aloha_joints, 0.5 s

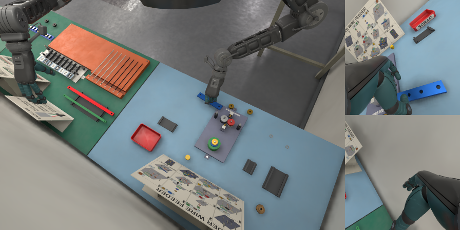R joints -30 59 47 129 66 -80 14, 405 -466 411, 0 0 -100, 100 0 0, 96, tips 15 -12 123, 21 106 124, 4 106 125, -13 107 122. L joints -1 53 -69 124 -21 -57 65, 254 142 58, 4 8 -100, -92 38 0, 24, tips 16 -20 106, 16 -74 108, 7 -44 74, -10 -40 66. Torso joints 526. Base. Camera 751 64 974, -40 -12 -91, -6 99 -10
[-0.014, 0.927, -1.207, 2.171, -0.365, -0.998, 1.126, 0.25, 0.016, -0.020, 0.106, 0.016, -0.074, 0.108, 0.007, -0.044, 0.074, -0.010, -0.040, 0.066, -0.530, 1.032, 0.822, 2.243, 1.158, -1.390, 0.247, 1.00, 0.015, -0.012, 0.123, 0.021, 0.106, 0.124, 0.004, 0.106, 0.125, -0.013, 0.107, 0.122, 0.526, 0.000, 0.000, 0.000]

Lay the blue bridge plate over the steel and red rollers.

[0.063, 0.947, -1.277, 2.080, -0.297, -0.780, 0.936, 0.26, 0.016, -0.020, 0.106, 0.017, -0.074, 0.108, 0.007, -0.044, 0.074, -0.010, -0.040, 0.066, -0.530, 1.032, 0.822, 2.243, 1.158, -1.390, 0.246, 1.00, 0.015, -0.012, 0.123, 0.021, 0.106, 0.124, 0.004, 0.106, 0.125, -0.013, 0.107, 0.122, 0.526, 0.000, 0.000, 0.000]
